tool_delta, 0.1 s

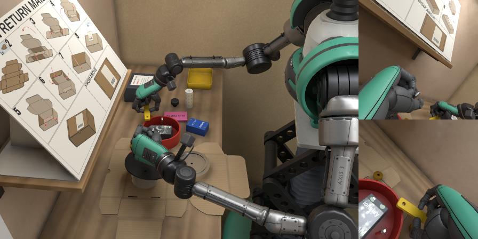R -121 782 1021, -1 100 0, -99 -1 -12, 7, tips 18 31 106, 18 62 108, 6 45 63, -10 42 56, -22 42 51. L -85 614 735, -1 17 98, 97 25 -3, 0, tips 9 -38 125, 20 -38 72, 6 -37 71, -9 -37 59, -22 -38 55. Base. Camera 839, 0 62 78, 100 0 0

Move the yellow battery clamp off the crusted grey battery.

R456525524499500490493t500502498i501495497m500500500r500500500l500500500 L500500500t500479493i500503500m501504499r500500500l500500500 B500500500
